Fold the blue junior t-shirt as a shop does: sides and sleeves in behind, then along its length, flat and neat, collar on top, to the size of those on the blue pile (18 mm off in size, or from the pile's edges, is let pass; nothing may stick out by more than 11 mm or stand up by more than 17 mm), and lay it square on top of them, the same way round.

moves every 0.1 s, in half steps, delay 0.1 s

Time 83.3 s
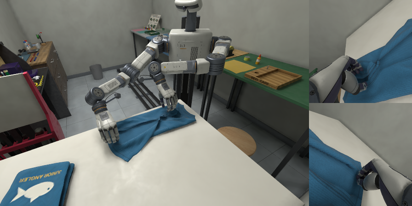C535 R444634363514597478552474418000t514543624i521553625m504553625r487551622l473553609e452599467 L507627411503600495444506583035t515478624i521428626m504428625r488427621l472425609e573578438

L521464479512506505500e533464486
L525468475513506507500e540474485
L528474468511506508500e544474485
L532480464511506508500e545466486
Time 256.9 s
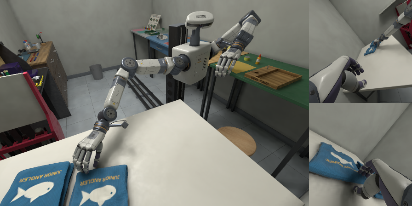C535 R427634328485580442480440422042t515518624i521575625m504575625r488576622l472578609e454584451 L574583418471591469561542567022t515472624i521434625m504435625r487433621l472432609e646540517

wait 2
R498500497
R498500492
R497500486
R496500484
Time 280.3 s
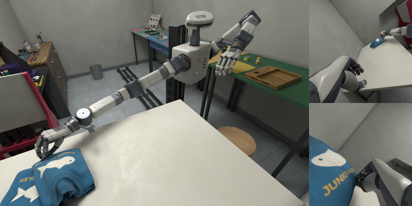C535 R377629337457564437463423447000t515536625i524547625m504547625r488547622l472549609e459613442 L574583418471591469561542567022t515472624i521434625m504435625r487433621l472432609e646540517

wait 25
Rt503523491i495490496m501495497l500501500
Rt502513495i496499499m500504499r499507501l499507501
Rt501497498i498513501m500513500r499516501l499517501
Rt502487500i500520501m499524502r500520501l500520501
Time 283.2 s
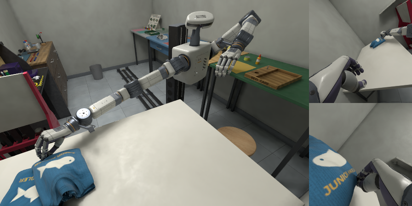C535 R377629337457564437463423447000t513537625i521549625m505548626r488548622l472550609e459614442 L574583418471591469561542567022t515472624i521434625m504435625r487433621l472432609e646540517

Rt502484500i500520500m500519500r501513499l501514500
Rt501486501i500517499r501509499l501507499
Rt500495500i500506499r500505499l501504499
Ri500500499
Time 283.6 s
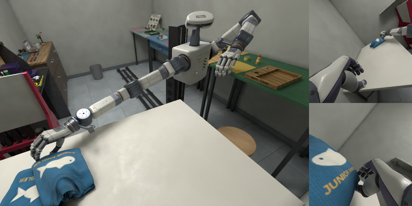C535 R377629337457564437463424447031t515524624i521570626m504569625r488567622l472569610e459614442 L574583418471591469561542567022t515472624i521434625m504435625r487433621l472432609e646540517

Rt500502500i500497500
R498500501
R496500505t500501500
R495498507
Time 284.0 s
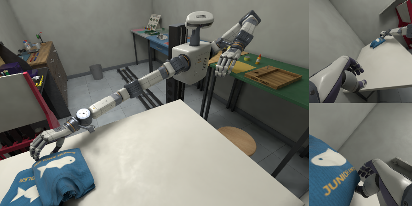C535 R377629337457564437463424447032t515523624i521570625m504570625r487570622l472572609e459614442 L574583418471591469561542567022t515472624i521434625m504435625r487433621l472432609e646540517

R495498512
R494496515
R494492517t500491500i500509500m500509500r500509500l500510500
R496484514503500498500t500484500i500516500m500515500r500514500l500516500
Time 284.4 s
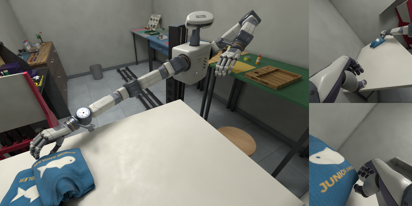C535 R376629339456565437463424447031t515524624i521570625m504570625r487571622l472572609e457613445 L574583418471591469561542567022t515472624i521434625m504435625r487433621l472432609e646540517

R500480512507500496500r500514500
R505476509509498495500i500508500m500508500
R505476509509498495500
R508472510509498495500
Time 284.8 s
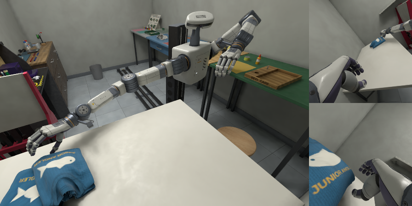C535 R376625341458567439462426444061t515509624i521585625m504585625r487585622l472588609e453605450 L574583418471591469561542567022t515472624i521434625m504435625r487433621l472432609e646540517

R509470509510498494500
R511466508510498494500
R513462507512498493500
R516460507514498492500
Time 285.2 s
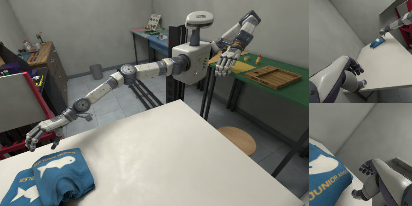C535 R377620343462573443460431439063t515508624i521585625m504585625r487586622l472588609e452593451 L574583418471591469561542567022t515472624i521434625m504435625r487433621l472432609e646540517

R521460504514498492500
R523460503514498492500
R525460500513498490500
R527462499515498489500e527446483
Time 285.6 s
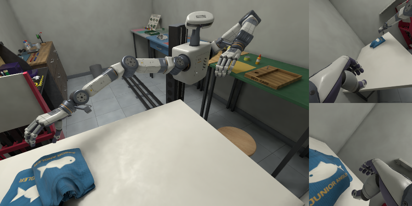C535 R381613344466579449457439433063t515508624i521585625m504585625r487586622l472588609e455580451 L574583418471591469561542567022t515472624i521434625m504435625r487433621l472432609e646540517

R529464498515496489500e530450481
R532468496514496492500e530456481
R533470493512498493500e525466484
R535476492514498492500e523474485
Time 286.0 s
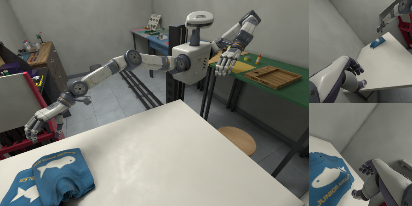C535 R387606344472586456455448427063t515508624i521585625m504585625r487586622l472588609e460570447 L574583418471591469561542567022t515472624i521434625m504435625r487433621l472432609e646540517

R532480491511498491500e521478484
R530486492511498491500e519482485
R529492491510498492500
R527494492510498494500
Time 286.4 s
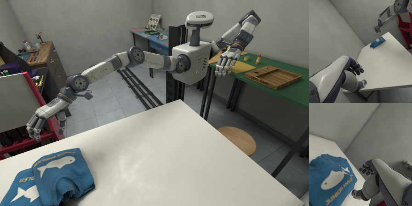C535 R393602343477590463453457423063t515508624i521585625m504585625r487586622l472588609e465566444 L574583418471591469561542567022t515472624i521434625m504435625r487433621l472432609e646540517

R525498491509498495500
R518500495
hold
hold
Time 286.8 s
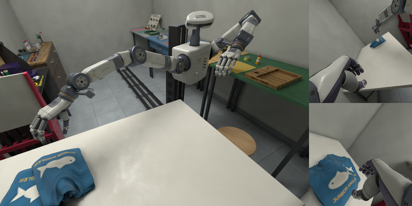C535 R398602341481593468453463420063t515508624i521585625m504585625r487586622l472588609e467564442 L574583418471591469561542567022t515472624i521434625m504435625r487433621l472432609e646540517

hold
hold
Rt501501500i500501500
Rt522513501i501512499m500507501r500502500
Rt547537491i502532492m500522502r499512499l498505498
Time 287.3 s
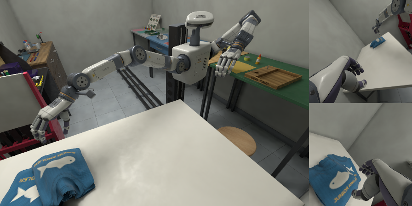C535 R398602342481593468453463420063t516508624i521586625m504586625r487586622l472588609e467564442 L574583418471591469561542567022t515472624i521434625m504435625r487433621l472432609e646540517

Rt554560474i504544482m500544494r498532495l495515493
Rt531573457i504542476m500558478r496548483l490527484
Rt497565457i503524483m500539481r496540482l490527481
Rt485540472
